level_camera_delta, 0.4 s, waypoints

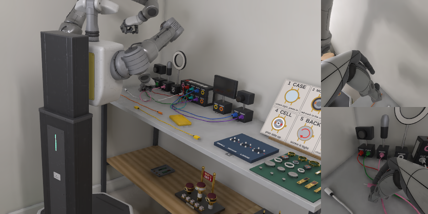R -74 623 2162, -37 81 45, 77 0 63, 0, tips 18 39 123, 19 60 124, 7 48 69, -11 45 62. L -175 259 2136, -12 81 57, 98 0 20, 17, tips 16 -27 122, 17 -73 124, 7 -47 80, -11 -43 71. Base. Camera 655, 2 32 95, 100 -6 0

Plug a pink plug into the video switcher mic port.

R509486497499506500500t501512495i503488494m500500501r500500500 L500500500500500500499t500500500i500501500m500500500r500500500 B500500500
